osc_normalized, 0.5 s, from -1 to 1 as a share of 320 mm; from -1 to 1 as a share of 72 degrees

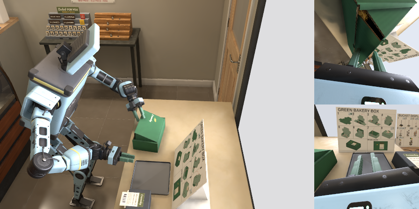R 553 -311 119, 99 3 -13, 7 -97 25, 25. L 525 15 129, 49 -63 -61, 80 4 59, 37. Base. Camera 894 -1256 1259, -16 77 -61, 98 18 -2

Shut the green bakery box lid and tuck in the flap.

[-0.031, -0.337, 0.069, -0.559, -0.039, 0.098, 0.45, -0.040, -0.008, -0.010, 0.078, 0.263, 0.044, -0.39, 0.000, 0.000, 0.000]
